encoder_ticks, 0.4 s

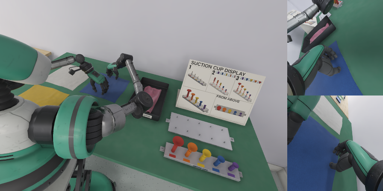R joints 74 43 -46 76 84 -71 -45, 656 -221 22, 15 -3 -99, 45 89 5, 36, tips 15 22 124, 21 73 125, 4 72 125, -12 73 121, -28 75 109. L joints 90 5 -74 72 100 -73 -48, 482 -156 22, -1 -2 -100, 33 94 -2, 35, tips 15 -22 125, 21 -72 126, 4 -72 125, -13 -73 122, -28 -75 109. Torso joints 162. Base. Camera -192 -348 619, 74 -10 -67, -3 -99 11
2889,2540,1526,2918,3005,1242,1534,36,15,22,124,21,73,125,4,72,125,-12,73,121,-28,75,109,3072,2108,1204,2872,3188,1220,1506,35,15,-22,125,21,-72,126,4,-72,125,-13,-73,122,-28,-75,109,162,0,0,2048

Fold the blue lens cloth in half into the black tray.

2886,2539,1526,2915,3004,1245,1530,36,15,22,125,21,73,125,4,72,125,-12,73,121,-28,74,109,3068,2110,1202,2875,3185,1223,1504,36,15,-22,125,21,-72,126,4,-72,125,-13,-73,122,-28,-74,109,162,0,0,2048
